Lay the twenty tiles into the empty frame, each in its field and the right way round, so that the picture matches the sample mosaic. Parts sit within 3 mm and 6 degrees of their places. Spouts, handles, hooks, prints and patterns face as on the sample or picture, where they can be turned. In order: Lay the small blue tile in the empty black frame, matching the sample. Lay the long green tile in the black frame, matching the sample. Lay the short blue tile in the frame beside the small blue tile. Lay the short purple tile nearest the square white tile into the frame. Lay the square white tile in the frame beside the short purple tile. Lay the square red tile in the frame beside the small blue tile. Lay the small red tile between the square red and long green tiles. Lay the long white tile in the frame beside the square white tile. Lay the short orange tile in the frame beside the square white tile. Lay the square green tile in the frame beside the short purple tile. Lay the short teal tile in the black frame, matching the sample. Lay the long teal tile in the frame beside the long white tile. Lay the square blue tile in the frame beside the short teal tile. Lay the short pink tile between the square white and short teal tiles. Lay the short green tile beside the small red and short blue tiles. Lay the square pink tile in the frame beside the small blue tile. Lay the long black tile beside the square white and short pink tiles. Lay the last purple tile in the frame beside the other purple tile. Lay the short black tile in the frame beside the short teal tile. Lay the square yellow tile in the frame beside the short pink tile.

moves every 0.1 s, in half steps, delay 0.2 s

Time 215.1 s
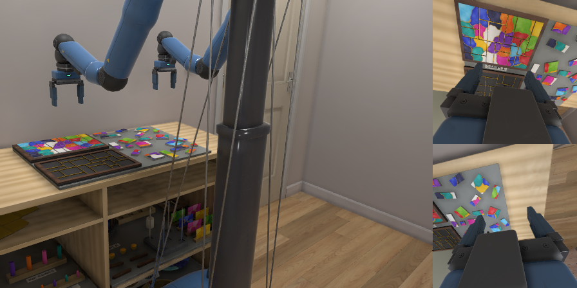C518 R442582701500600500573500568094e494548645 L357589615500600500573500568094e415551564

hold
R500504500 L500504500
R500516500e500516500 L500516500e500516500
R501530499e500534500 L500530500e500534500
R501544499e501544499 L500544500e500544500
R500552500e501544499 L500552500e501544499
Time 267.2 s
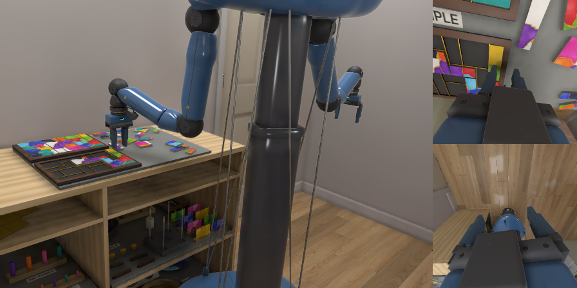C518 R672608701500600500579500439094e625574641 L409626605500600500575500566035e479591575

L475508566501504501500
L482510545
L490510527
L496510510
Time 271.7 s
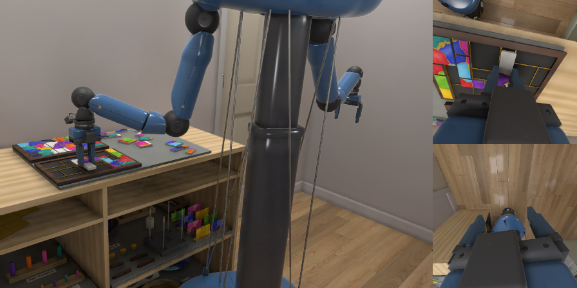C518 R672608701500600500579500439094e625574641 L393628555500600500427500432028e468590569

L500500500
hold
hold
L501506499
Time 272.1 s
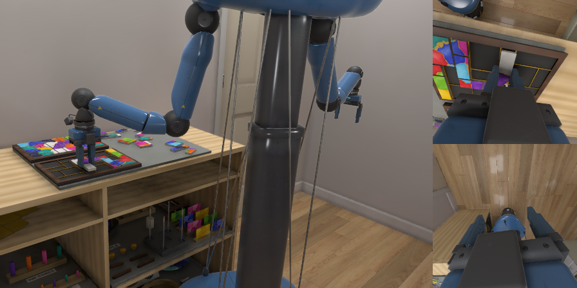C518 R672608701500600500579500439094e625574641 L393629555500600500427500432028e469590569

L501512499
L500514500
L500514500500500500510
hold
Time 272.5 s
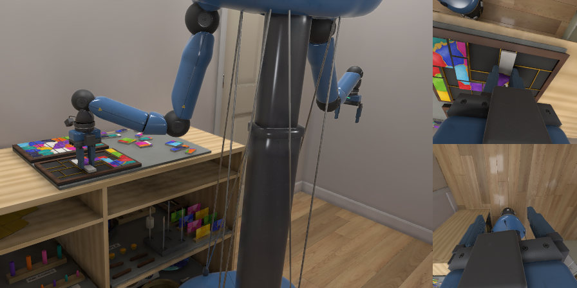C518 R672608701500600500579500439094e625574641 L393630555500600500427500432028e469590569

hold
hold
hold
L500492500
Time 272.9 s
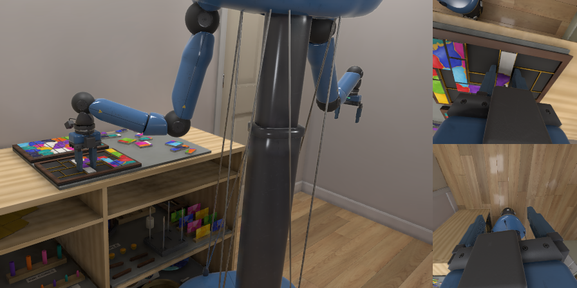C518 R672608701500600500579500439094e625574641 L393632555500600500427500432038e469590569

L501484501
L507480510500504500500
L515480521500508500500
L529482542500514500500
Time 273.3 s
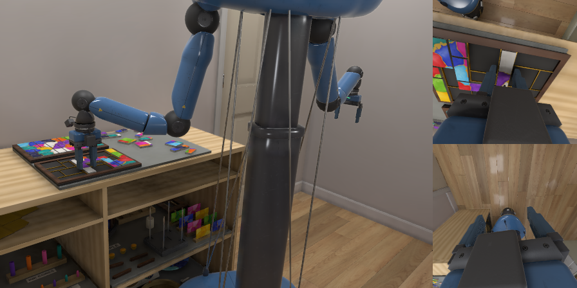C518 R672608701500600500579500439094e625574641 L393630555500600500426500432038e469590569

L541486563500520500500
L555492583500526500500
L565496596500530500500
L569498600501532499500
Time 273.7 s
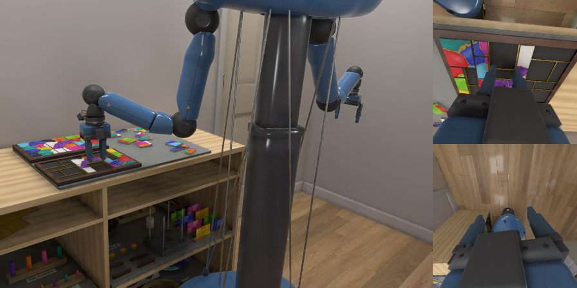C518 R672608701500600500579500439094e625574641 L400626566500600500419500442038e475591571

L569498600501532499500
L567500599501532499500
L569502600501532499500
L569502600501532499500
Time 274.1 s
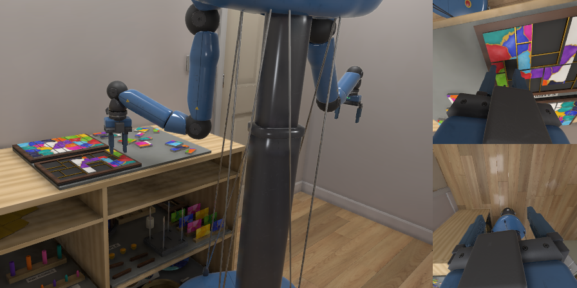C518 R672609701500600500579500439094e625574641 L415626588500600499407500463038e488592572

L573500599501532499500
L583500586503532500500
L598500570503532500500
L608500546501532499500
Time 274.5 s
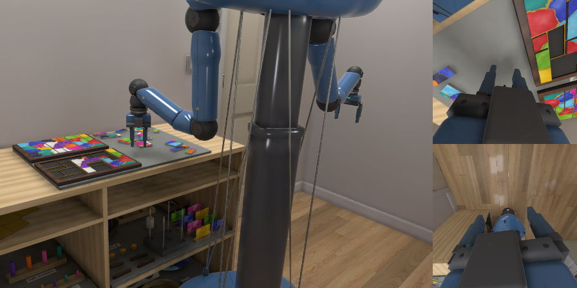C518 R672608701500600500579500439094e625574641 L431626609500600499401500487038e494591568

L616500525501532499500
L621502514501532499500
L619504511501532499500
L605506508501528499500
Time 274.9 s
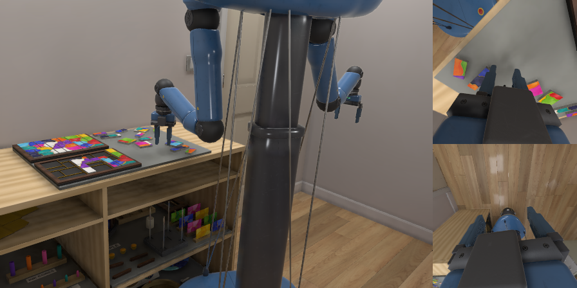C518 R672609701500600500579500439094e625574641 L455626618499600499401499511038e499590557

L588510507500524497500
L561512505500516497500
L535514505500510497500
L517512503
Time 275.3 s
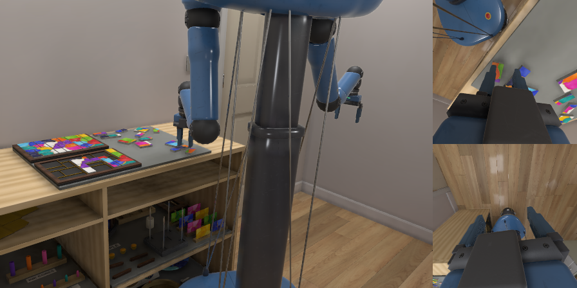C518 R672608701500600500579500439094e625574641 L476627619499600499405499531038e494587544

L507510502501500499500
hold
L500502500
hold
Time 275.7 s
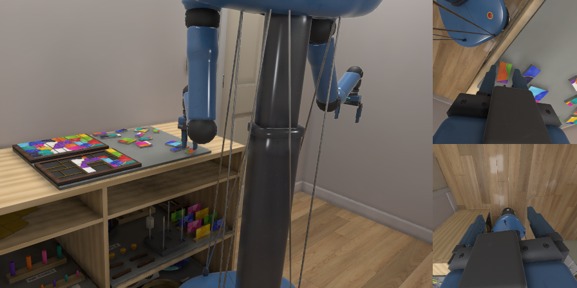C518 R672608701500600500579500439094e625574641 L480630620500600500406500533038e492587543

hold
L500510500
L499518499
L499518499
L500514500500500500484
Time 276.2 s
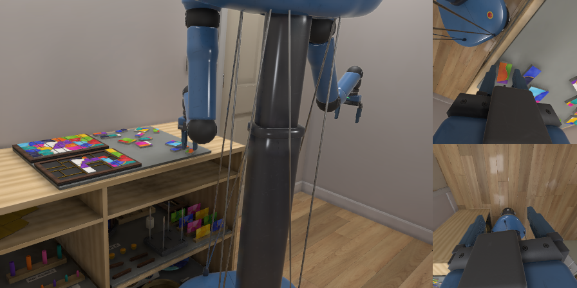C518 R672608701500600500579500439094e625574641 L480631620500600500406500533038e492587542

hold
hold
hold
hold
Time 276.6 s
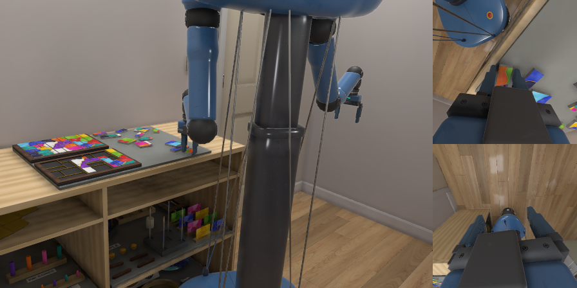C518 R672608701500600500579500439094e625574641 L480634620500600500406500533031e492586542

hold
L500498500500500500493
L500488500500500500504
L497478500500502500500
L487474498500508500500
L473474498500514500500
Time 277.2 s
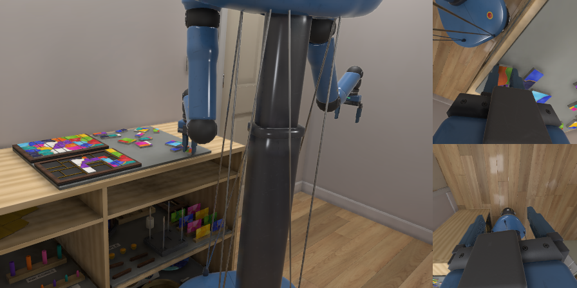C518 R672608701500600500579500439094e625574641 L480633620500600500406500533028e492587542

L451476495500528500500
L428482494500542500500
L408488494501552501500
L395494492499560501500
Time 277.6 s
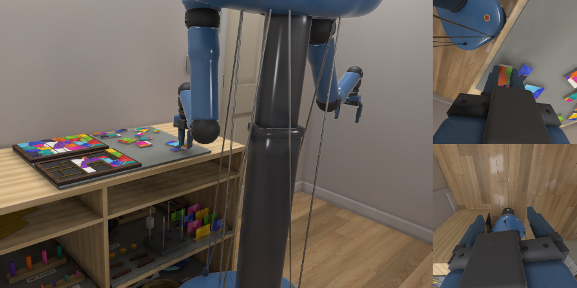C518 R672608701500600500579500439094e625574641 L473628619500600500411500545028e496587545

L387496489499564501500
L381500486499568501500
L382500472500570503500
L385500458500570503500
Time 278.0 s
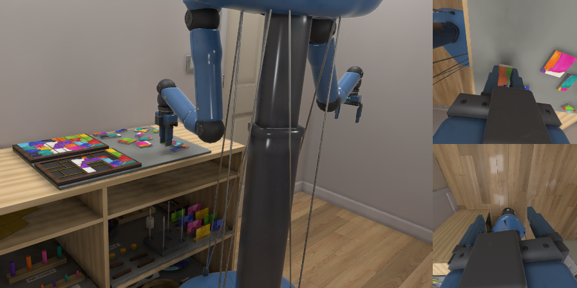C518 R672609701500600500579500439094e625574641 L452626618501600500438500578028e499590558

L389500451499568501500
L392500448499568501500
L391500447499570501500
L389500446499570501500
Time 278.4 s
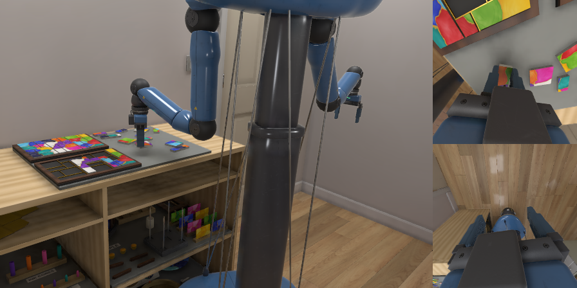C518 R672608701500600500579500439094e625574641 L427626610501600500485500599028e491592570

L391500447499570501500
L392500448500570500500
L402502453500562500500
L416502459500552503500
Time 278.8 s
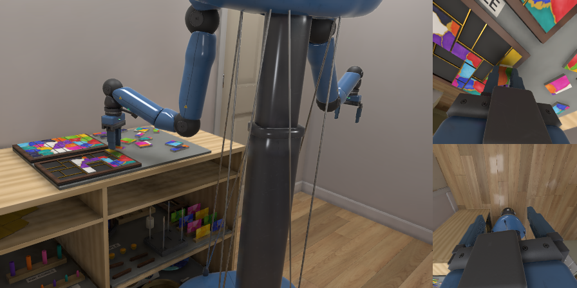C518 R672608701500600500579500439094e625574641 L403626598500600500537500593028e476591576

L440502472500538503500
L463504485499524501500
L482506493499512501500
L494508497
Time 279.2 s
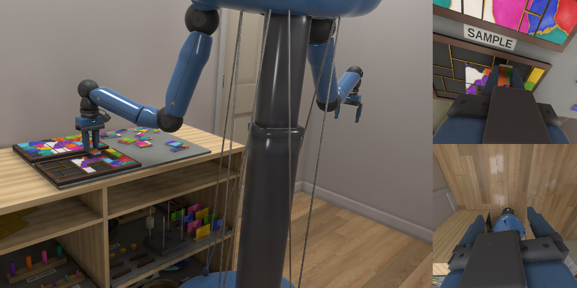C518 R672608701500600500579500439094e625574641 L385627589500600501569499572028e462588576

L500506500
hold
hold
L500508500
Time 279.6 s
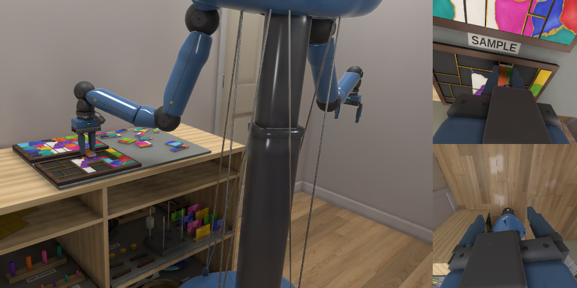C518 R672608701500600500579500439094e625574641 L383628588500600500573500568028e460587576

L500516500
L500516500
L500512500500500500511
L500508500
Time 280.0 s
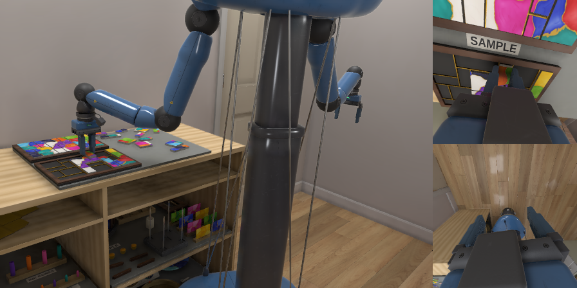C518 R672608701500600500579500439094e625574641 L383630588500600500573500568028e460588576

hold
hold
hold
hold
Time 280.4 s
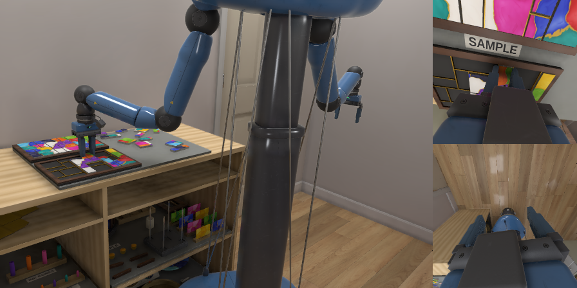C518 R672609701500600500579500439094e625574641 L383632588500600500573500568033e461588576

L500498500
L500492500
L501484501
L505480511500498500500
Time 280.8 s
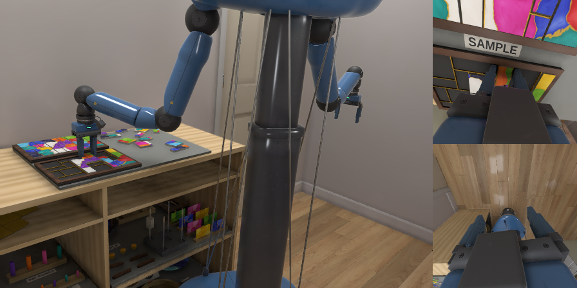C518 R672608701500600500579500439094e625574641 L383632588500600500573500568039e461588576

L511478523500496500531
L523482544500492500500
L534486567500486500500
L545490587500482500500
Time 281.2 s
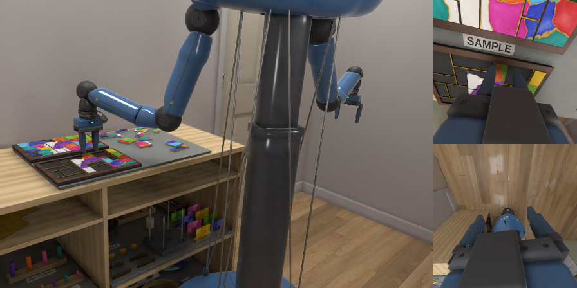C518 R672608701500600500579500439094e625574641 L385628592500600500571500570039e461588577

L552494600501480499500
L555498606501478499500
L553500607500478500500
L553502607500478500500
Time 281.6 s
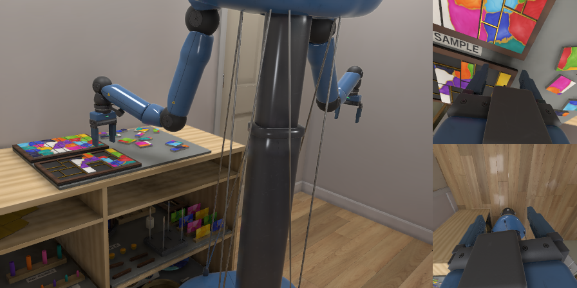C518 R672608701500600500579500439094e625574641 L395626612500600500561500579070e465589581

L553504604501478499500
L548506593501480499500
L538508577503484500500
L524510554503490500500
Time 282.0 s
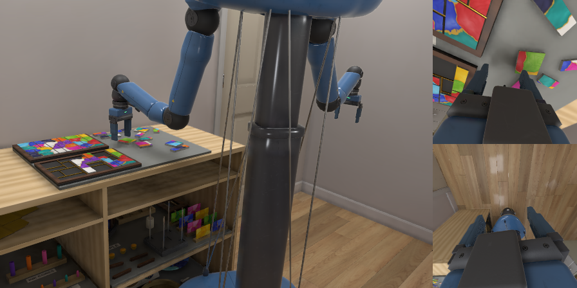C518 R672608701500600500579500439094e625574641 L407627635500600499547501588070e467588587

L515512530501494499500
L507512513
L501510504
L500506500
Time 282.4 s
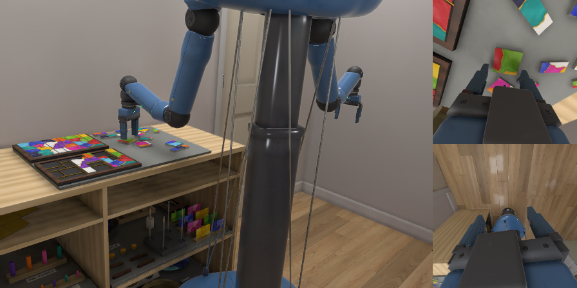C518 R672609701500600500579500439094e625574641 L412629645500600500541500591070e468588591

hold
hold
hold
L500508500
L500518500
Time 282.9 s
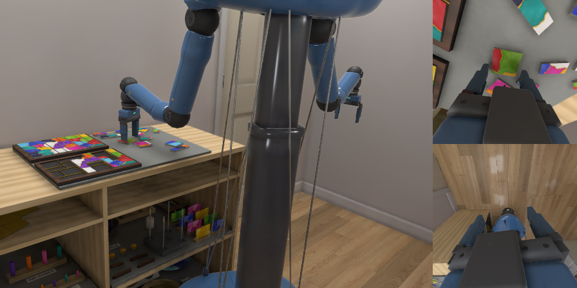C518 R672608701500600500579500439094e625574641 L412630645500600500541500591070e468588591

L499518499
L499512499500500500484
L500506500
hold
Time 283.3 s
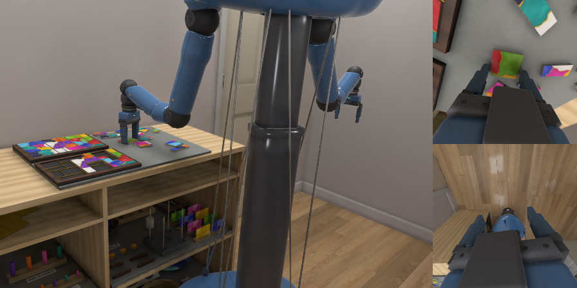C518 R672608701500600500579500439094e625574641 L412633645500600500541500591070e468588590

hold
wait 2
L501498499500500500493
L501490499500500500504
L500478497500498500500
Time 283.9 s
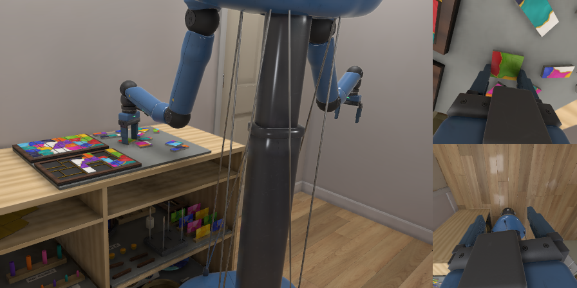C518 R672608701500600500579500439094e625574641 L412634645500600500541500591060e468588590

L496472490500492500500
L491472476500484500500
L485476450500468500500
L479480426500450500500
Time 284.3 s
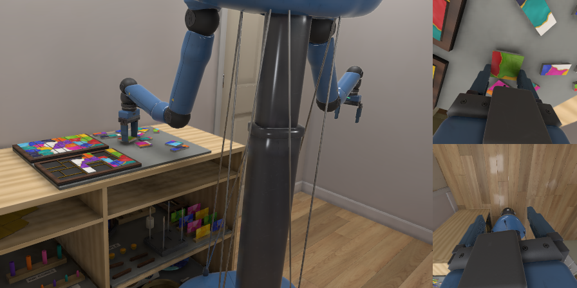C518 R672608701500600500579500439094e625574641 L411630644500600500538500592060e468588590

L471486406500434500500
L465492389499424501500
L465498383499422501500
L467500385500422500500
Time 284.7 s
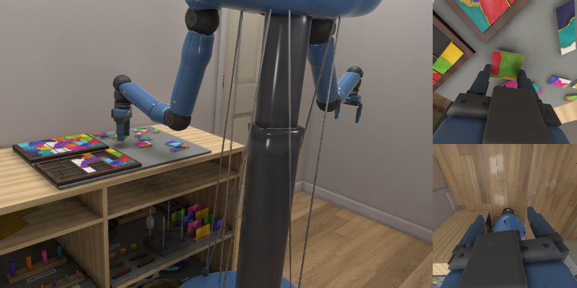C518 R672608701500600500579500439094e625574641 L407626629500600501504499600060e469589585

L469502399500430500500
L475504416497442500500
L481504443497460500500
L488504467499478501500
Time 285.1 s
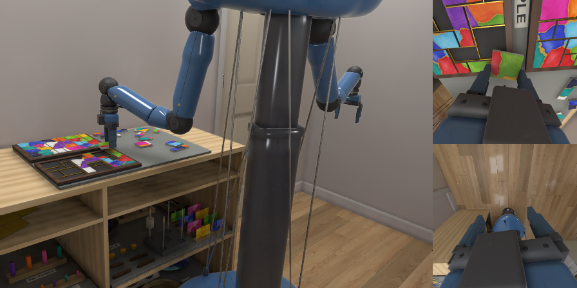C518 R672608701500600500579500439094e625574641 L400626605500600501449499586060e471590578

L495506486499490501500
L499508496
L500506500
hold
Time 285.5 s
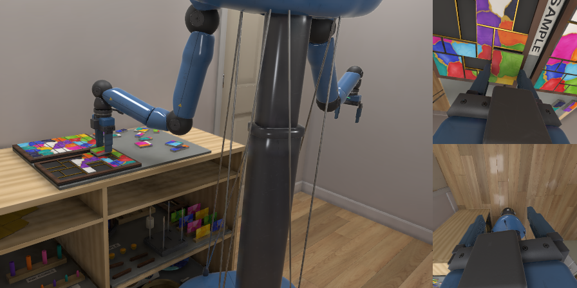C518 R672608701500600500579500439094e625574641 L397628596500600500432500573060e471590576

L500498500
hold
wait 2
L499498499493500507500
L499498499488500514500
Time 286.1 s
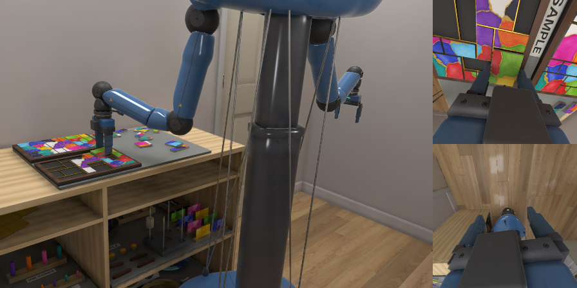C518 R672608701500600500579500439094e625574641 L397629596500600500432500573060e471590576

L501504499
L503508500497500503500
L500510500
L500512500500500500510
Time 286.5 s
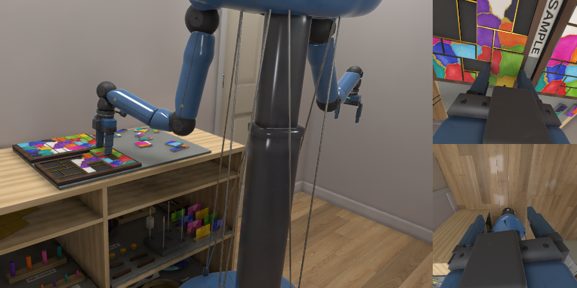C518 R672608701500600500579500439094e625574641 L397629596494600495432500573060e474591576

L500508500
L500502500
hold
hold
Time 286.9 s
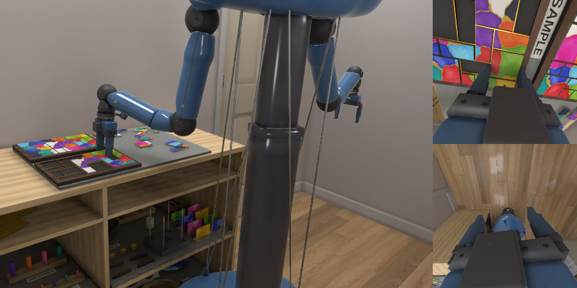C518 R672608701500600500579500439094e625574641 L397631596494600494432500573060e475591576

hold
hold
L500492500
L501484501
L504482510
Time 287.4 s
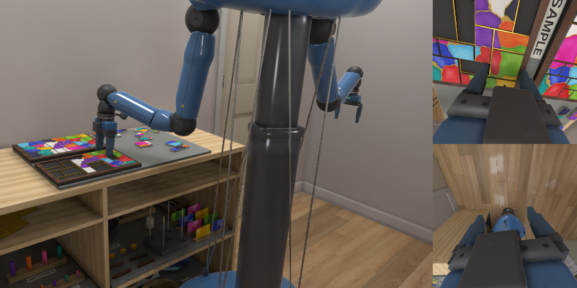C518 R672608701500600500579500439094e625574641 L397631596494600494432500573070e475591576

L512482524500500500469
L525484549501500499500
L535488571503500497500
L546492594503500497500
